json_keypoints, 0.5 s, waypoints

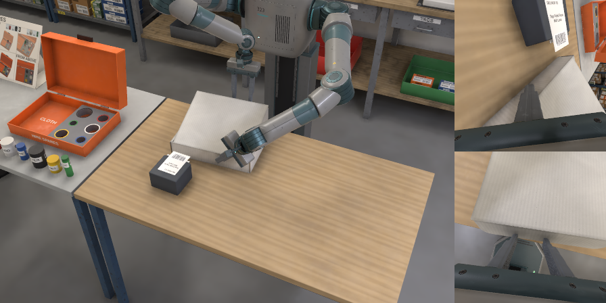R 383 -27 932, 14 1 -99, 10 -100 0, 60. L 681 16 853, -16 -65 -74, -18 -72 67, 0. Base. Camera 1958 737 2183, -66 -35 -66, -45 89 -3
{"right": {"points": [366.0, -28.5, 1051.1, 378.6, 12.5, 932.1, 386.5, -67.1, 932.4]}, "left": {"points": [700.4, 94.4, 942.1, 679.5, 9.2, 859.6, 683.1, 23.6, 846.2]}, "base": [0.0, 0.0, 0.000]}

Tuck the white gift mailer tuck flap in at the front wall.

{"right": {"points": [377.3, -26.6, 1039.6, 389.2, 14.4, 920.6, 397.2, -65.2, 920.8]}, "left": {"points": [700.2, 93.3, 942.4, 679.2, 8.2, 859.8, 682.8, 22.7, 846.5]}, "base": [0.0, 0.0, -0.001]}
